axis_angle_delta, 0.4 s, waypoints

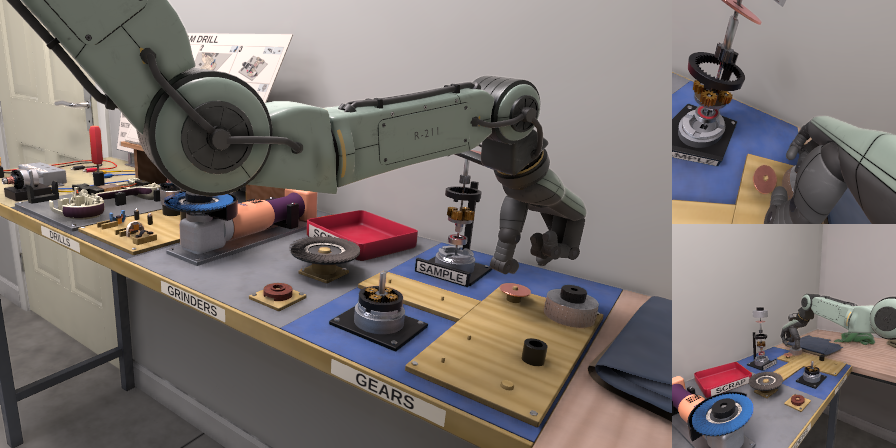R 696 -351 53, 0 -1 -100, 88 -47 0, 29, tips 21 23 129, 22 90 130, 8 52 90, -13 48 80. Base. Camera -44 -458 324, 83 48 -30, 51 -86 5

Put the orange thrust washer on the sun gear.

position: 0.1 0.2 -0.4; rotation: 0.37 -0.42 -0.83 0.1; gripper: 2.9; thumb: 0.0 0.0 0.0; index: 0.0 0.0 0.1; middle: 0.0 0.0 -0.1; ring: 0.0 0.0 0.0
base: 0.0 0.0 0.0
